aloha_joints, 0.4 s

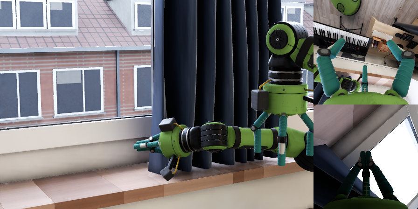R joints 117 -10 -123 30 -114 53 -101, 791 -61 1384, 94 -26 -22, 29 95 13, 2. L joints 163 20 -140 60 -29 115 -156, 404 214 1447, 0 0 -100, 0 100 0, 102. Torso joints 806. Camera 370 1170 1689, 29 -95 -15, -96 -29 -1
[2.839, 0.346, -2.436, 1.054, -0.508, 2.011, -2.727, 1.00, 2.043, -0.168, -2.148, 0.525, -1.988, 0.926, -1.758, 0.02, 0.806]

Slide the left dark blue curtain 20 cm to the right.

[2.840, 0.347, -2.436, 1.057, -0.508, 2.011, -2.726, 1.00, 1.939, -0.144, -2.196, 0.419, -2.267, 0.778, -1.546, 0.00, 0.806]
